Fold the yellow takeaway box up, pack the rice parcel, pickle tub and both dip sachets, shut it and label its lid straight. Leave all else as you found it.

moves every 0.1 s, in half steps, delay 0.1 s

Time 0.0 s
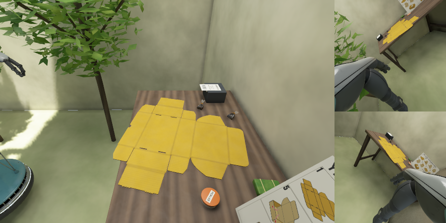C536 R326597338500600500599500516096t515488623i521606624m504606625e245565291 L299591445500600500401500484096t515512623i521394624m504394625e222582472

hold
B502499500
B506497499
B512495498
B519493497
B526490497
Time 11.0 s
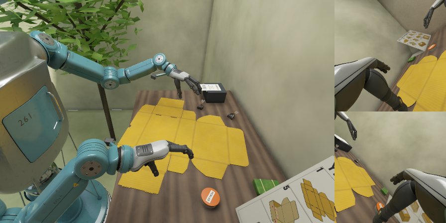C536 R505604332552584515581446522096t515488623i521606624m504606625e407616289 L526604430542584465436554554096t515512623i521394624m504394625e425597456

B504537499
B503523500
hold
hold
hold
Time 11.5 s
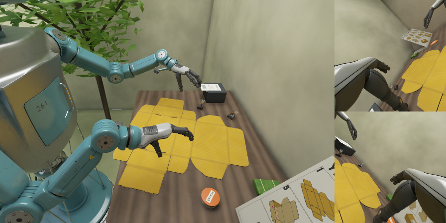C536 R506604343552584514581446522096t515488623i521606624m504606625e409616300 L528604440542584465436554554096t515512623i521394624m504394625e426597467

hold
hold
hold
hold
hold
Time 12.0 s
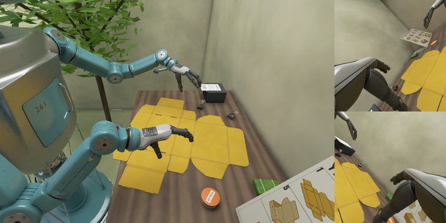C536 R506604342552584514581446522096t515488623i521606624m504606625e409616300 L527604440542584465436554554096t515512623i521394624m504394625e426597466

R504512498501500497500t500501501i500499501m500498500 L504514498499500498500t500499500i500501500m500502500
R507526497t500507501i500493501m500493500 L507526497497500497500t500493501i500507501m500507500
R507534495500500496500t500511501i500488501m500488500 L509532496497500497500t500489501i500512501m500512500
R507532497500500496500t500515501i500486501m500488500 L508530499497500497500t500485501i500514501m500512500
R507530497500500496500t500513500i500488500m500488500 L508530499498500496500t500487500i500512500m500512500
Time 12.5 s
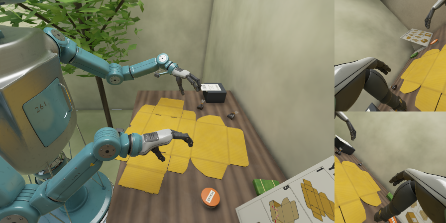C536 R507609342554583515580444522085t515496624i521596626m504598625e406617300 L529609440543582463437557553086t515504624i521404625m504403625e426598465

R507532497502500495500t500512500i500489500m500488500 L507530497498500496500t500488500i500511500m500512500
R506532498t500506500i500490500m500488500 L506532498498500496500t500494500i500510500m500512500
R504532498501500497500t500507500i500496500m500495500 L504532498497500497500t500493500i500505500m500505500
R502532499501500497500t500501500i500501500 L504532498t500499500i500499500
R502532499t500507500i500497500m500499500 L503532497t500493500i500503500m500501500
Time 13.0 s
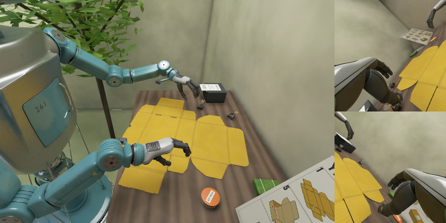C536 R509618341557580516577440521056t515511624i521583626m504583625e401619299 L531618439545580461439560552057t515489624i521418626m504417625e427600461

R500532500t500501500i500498500m500498500 L501532497t500499500i500502500m500502500
R499532503t500504500i500497500 L497532499500500500500t500496500i500503500
R499530503t500510499i500493499m500495499 L497532499t500490499i500507499m500505499
R499530503499500498500t500499500i500500499m500499500 L497530499t499500500i500500499m500501500
R499526503t500498500i500501500 L497524499t500502500i500499500
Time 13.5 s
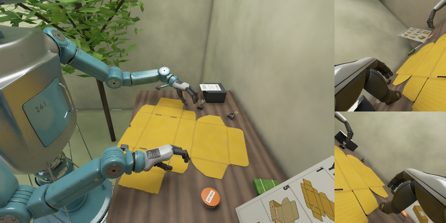C536 R509626342558580516577440521044t515519624i521577625m504579625e398620301 L530626438546580461439560552044t515481624i521424625m504421625e427601459

R499518503 L497516499
R498510501 L498512501t500503500
R498508501t500499500 L500510500
R500508500 L500508500
R500510500 L499508498
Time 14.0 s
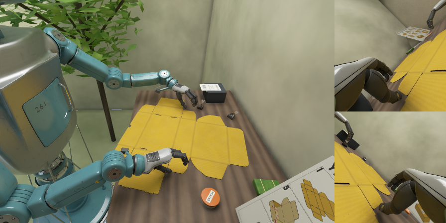C536 R508629342558580516577440521051t515514624i521580625m504580625e397621301 L530630438546580461439560552052t515486624i521420625m504420625e426601458

R500510500 L499508498
R498508501e501498493 L500508500
R498506501e501498491 L500506500
R500502500
Rt500499500
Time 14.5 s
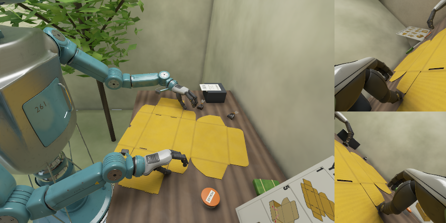C536 R508631342558580516577440521051t515514624i521580625m504580625e397621300 L530631438546580461439560552051t515486624i521420625m504420625e426601458

hold
Rt500498500 B499499500
Lt500502500 B491497500
B477493499
B463489499
Rt500495501 Lt502505501 B457487499
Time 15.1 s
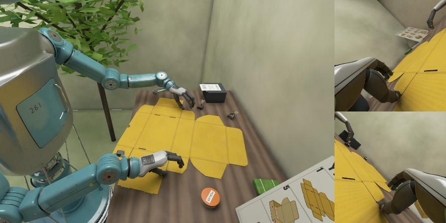C536 R499631339558580516577440521050t515515624i521580625m504580625e388621297 L521631435545580461439560552050t514484624i521420625m504420625e418601455

L497500499t502505501 B461488500
B473492500
Rt500497500 Lt502503500 B488497500
hold
hold
